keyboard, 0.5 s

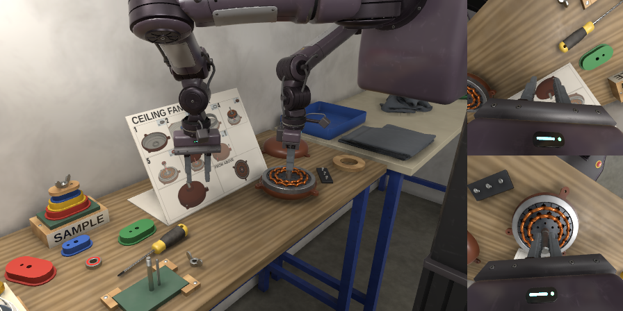R 172 492 1034, -1 100 0, -22 0 -98, 14. L -86 446 864, 0 100 0, -99 0 -16, 34. Base. Camera 577, 0 41 91, 100 -1 0

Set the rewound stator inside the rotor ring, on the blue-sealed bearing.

R> f2 z25
